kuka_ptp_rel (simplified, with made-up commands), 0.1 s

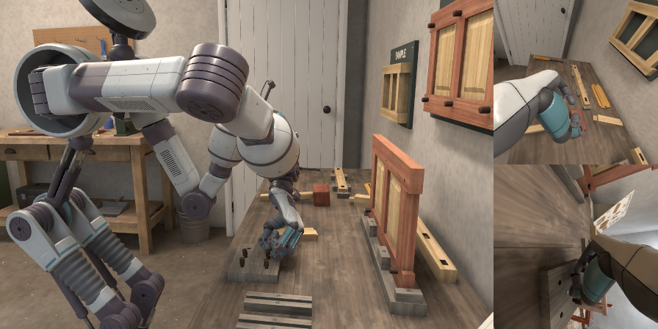R joints 123 25 -125 104 78 -109 117, 599 -195 37, -50 -41 -76, 64 -77 -1, 0, tips 24 42 134, 27 70 137, 9 55 92. L joints 49 5 -2 139 -28 -115 89, 646 302 259, 73 -13 -68, -2 -98 18, 12, tips 24 -35 133, 26 -81 136, 9 -54 93. Torso joints 413. Base. Camera 709 -1045 466, -18 96 -22, 98 18 -2

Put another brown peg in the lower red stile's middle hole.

R: PTP_REL {A1 0.14, A2 0.07, A3 0.08, A4 0.12, A5 0.09, A6 -0.12, A7 -0.04}
R: SET_thumb({thumb_x 0.5, thumb_y 1.8, thumb_z -1.2})
R: SET_index({index_x 0.5, index_y -1.8, index_z -1.6})
L: GRIP(11.6)
